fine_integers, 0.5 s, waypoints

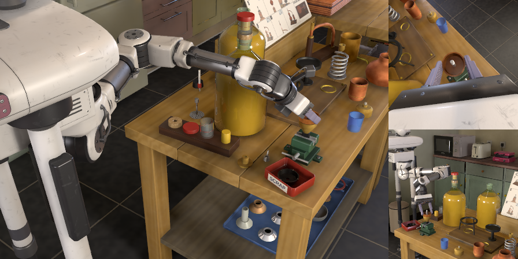R 832 -216 141, 67 -24 -70, -34 -94 -1, 52. Base. Camera -134 -722 802, 59 58 -56, 70 -72 -1
83179,-21583,14087,27422,-4797,11553,5170,0,0,0

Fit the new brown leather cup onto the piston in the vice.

83152,-21581,14021,27409,-4798,11583,6756,-11,0,-1
